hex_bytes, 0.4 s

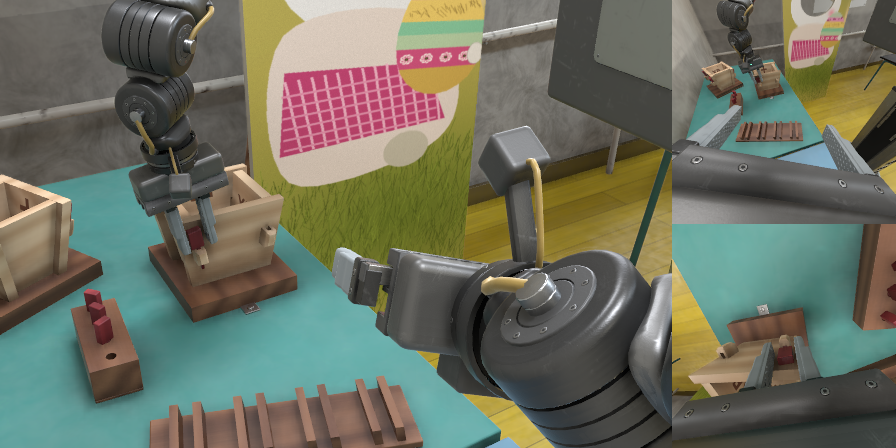R -189 498 868, 12 99 11, -85 16 -49, 28. L 63 277 425, -21 38 90, 96 25 12, 110. Base. Camera 617, 0 48 88, 100 0 0

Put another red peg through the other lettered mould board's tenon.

87D7EC6117F77DB807BF1800800800800800800000800800802
